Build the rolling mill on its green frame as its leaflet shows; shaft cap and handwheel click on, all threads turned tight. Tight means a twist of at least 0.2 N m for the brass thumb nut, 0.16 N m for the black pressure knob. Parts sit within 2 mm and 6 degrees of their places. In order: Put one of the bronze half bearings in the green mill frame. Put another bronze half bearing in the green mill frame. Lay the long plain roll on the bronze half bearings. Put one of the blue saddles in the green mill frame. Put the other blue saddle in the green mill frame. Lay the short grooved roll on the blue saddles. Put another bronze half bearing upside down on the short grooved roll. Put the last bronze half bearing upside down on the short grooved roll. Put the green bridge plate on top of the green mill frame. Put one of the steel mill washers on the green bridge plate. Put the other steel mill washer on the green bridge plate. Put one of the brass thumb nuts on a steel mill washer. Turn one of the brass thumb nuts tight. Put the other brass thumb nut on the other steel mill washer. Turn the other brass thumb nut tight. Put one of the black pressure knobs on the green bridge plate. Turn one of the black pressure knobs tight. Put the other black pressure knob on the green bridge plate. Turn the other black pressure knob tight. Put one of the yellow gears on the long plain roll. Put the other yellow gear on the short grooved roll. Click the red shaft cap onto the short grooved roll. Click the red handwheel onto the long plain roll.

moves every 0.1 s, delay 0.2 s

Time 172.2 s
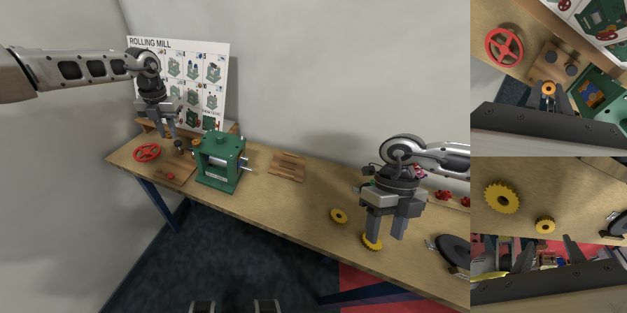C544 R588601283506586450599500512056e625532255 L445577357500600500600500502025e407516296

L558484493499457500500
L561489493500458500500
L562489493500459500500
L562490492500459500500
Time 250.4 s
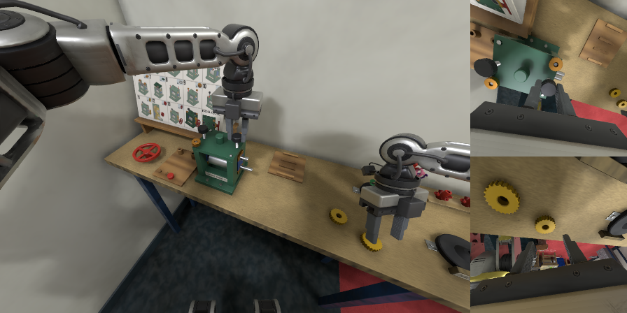C544 R588601283506586450599500512056e625532255 L500569339500600500592500461028e437513304

L499500499500562500500e498502500
L499500499500561500500
L499500499500561500500
L499500499500562500500
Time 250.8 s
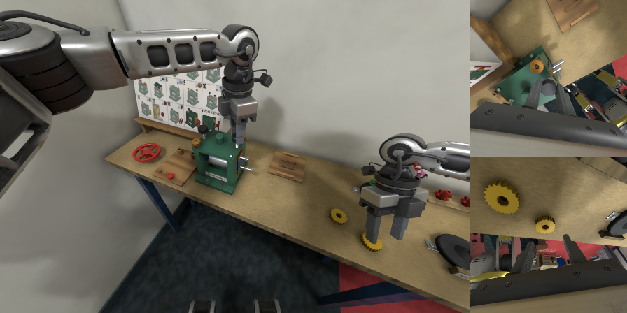C544 R587601283506586450599500512056e625532255 L500569339500600500526500403028e437515305

L499500500500562500500
L499500500500561500500
L499500500500561500500
L499500500500561500500
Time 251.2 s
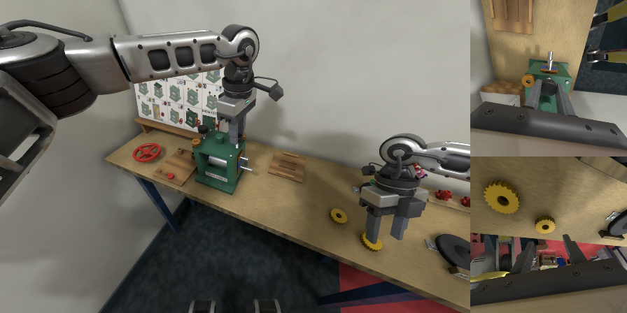C544 R588601283506586450599500512056e625532255 L500569339500600500440500420028e437517305

L499500500500561500500
L499500500500562500500
L499500500500562500500
L500500500500557500510
